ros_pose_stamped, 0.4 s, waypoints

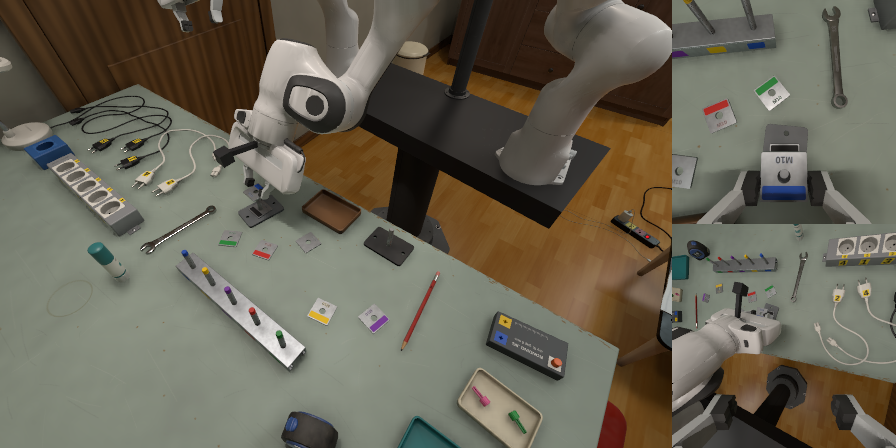R 620 -183 330, 25 37 -90, 24 -92 -31, 80. L 689 12 75, 50 0 -86, 0 -100 0, 39. Camera 919 492 539, -45 -47 -76, -71 70 -1
right_pose: {position: {x: 0.6201, y: -0.1830, z: 0.3296}, orientation: {x: -0.968, y: -0.099, z: -0.146, w: 0.176}}
right_gripper: {position: 0.0800}
left_pose: {position: {x: 0.6886, y: 0.0120, z: 0.0751}, orientation: {x: 0.965, y: 0.001, z: 0.261, w: 0.000}}
left_gripper: {position: 0.0391}

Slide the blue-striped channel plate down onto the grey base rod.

right_pose: {position: {x: 0.6202, y: -0.1828, z: 0.3295}, orientation: {x: -0.968, y: -0.099, z: -0.146, w: 0.176}}
left_pose: {position: {x: 0.6886, y: 0.0121, z: 0.0664}, orientation: {x: 0.965, y: 0.001, z: 0.261, w: 0.000}}
left_gripper: {position: 0.0293}
